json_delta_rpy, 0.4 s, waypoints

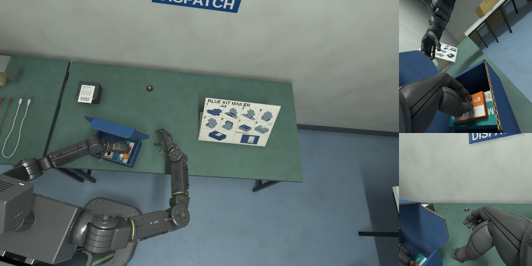R 554 -218 963, 0 74 -67, 99 11 12, 53, tips 12 6 105, 18 72 105, 4 72 105, -10 72 102, -23 74 91. L 457 -63 848, 7 -14 -99, -42 89 -16, 3, tips 13 -32 104, 17 -47 106, 4 -47 105, -10 -48 103, -23 -49 91. Base. Camera 139 -413 2227, 38 -1 -93, 26 -96 12

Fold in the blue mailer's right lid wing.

{"right": {"position": {"x": 46.7, "y": 7.5, "z": -10.7}, "rotation": {"roll": 14.9, "pitch": 7.1, "yaw": -3.1}, "grip": 0.66, "thumb": {"thumb_x": 0.0, "thumb_y": -0.1, "thumb_z": 0.0}, "index": {"index_x": 0.0, "index_y": -0.1, "index_z": 0.0}, "middle": {"middle_x": 0.0, "middle_y": 0.6, "middle_z": 0.0}, "ring": {"ring_x": 0.0, "ring_y": 0.2, "ring_z": 0.0}}, "left": {"position": {"x": 0.2, "y": -0.3, "z": -8.5}, "rotation": {"roll": -0.1, "pitch": 0.0, "yaw": 0.0}, "grip": 0.09, "thumb": {"thumb_x": -1.9, "thumb_y": 4.3, "thumb_z": 1.6}, "index": {"index_x": 0.0, "index_y": 0.1, "index_z": 0.0}, "middle": {"middle_x": 0.0, "middle_y": -0.1, "middle_z": -0.2}, "ring": {"ring_x": 0.0, "ring_y": 0.1, "ring_z": 0.0}, "little": {"little_x": 0.0, "little_y": -0.6, "little_z": 0.0}}, "base": {"forward": 0.1, "left": 0.2, "turn_left": 0.0}}
